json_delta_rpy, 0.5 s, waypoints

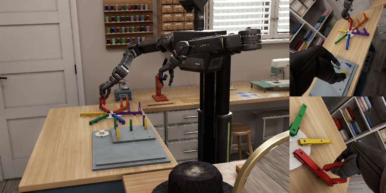R 462 -429 88, 7 -26 -96, 97 -21 13, 2, tips 13 29 104, 14 48 106, 6 38 53, -8 35 47, -18 35 43. L 423 98 246, 0 0 -100, -47 88 0, 12, tips 13 -22 105, 12 -57 106, 6 -37 62, -9 -33 56, -18 -33 50. Base. Camera 1462 1163 557, -62 -74 -24, -76 65 -4

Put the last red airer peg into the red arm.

{"right": {"position": {"x": 0.1, "y": -0.2, "z": -1.8}, "rotation": {"roll": 0.0, "pitch": 0.1, "yaw": -0.6}, "grip": 0.00, "thumb": {"thumb_x": 1.0, "thumb_y": 12.3, "thumb_z": -3.9}, "index": {"index_x": 1.7, "index_y": -12.1, "index_z": -4.4}, "middle": {"middle_x": 0.0, "middle_y": 0.0, "middle_z": -0.1}, "ring": {"ring_x": -0.1, "ring_y": 0.1, "ring_z": -0.3}, "little": {"little_x": 0.3, "little_y": 0.0, "little_z": 0.1}}, "left": {"position": {"x": -0.3, "y": 0.1, "z": 0.1}, "rotation": {"roll": 0.0, "pitch": -0.1, "yaw": 0.0}, "grip": 0.14, "thumb": {"thumb_x": -0.1, "thumb_y": -0.1, "thumb_z": 0.0}, "index": {"index_x": -0.1, "index_y": 0.2, "index_z": 0.0}, "middle": {"middle_x": 0.0, "middle_y": -0.1, "middle_z": 0.1}, "ring": {"ring_x": 0.0, "ring_y": 0.0, "ring_z": -0.1}, "little": {"little_x": 0.3, "little_y": 0.0, "little_z": 0.2}}, "base": {"forward": 0.1, "left": 0.1, "turn_left": 0.0}}
